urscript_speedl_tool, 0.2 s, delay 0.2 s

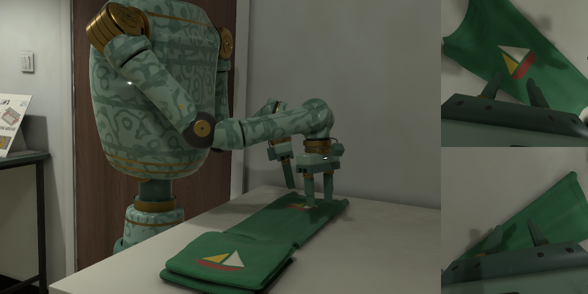R 258 305 1183, 9 99 -6, -81 4 -58, 53. L 211 306 1369, 25 96 -11, -8 -9 -99, 53. Base. Camera 1165, 0 15 99, 100 -3 0

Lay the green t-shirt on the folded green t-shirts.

speedl(in_tool([-0.031, -0.058, 0.022, -0.01, 0.04, -0.47]), a=5) # right
rq_move(126) # right
speedl(in_tool([-0.060, 0.067, 0.013, -0.02, 0.08, 0.44]), a=5) # left
rq_move(123) # left
set_base([0.000, 0.000, 0.00])
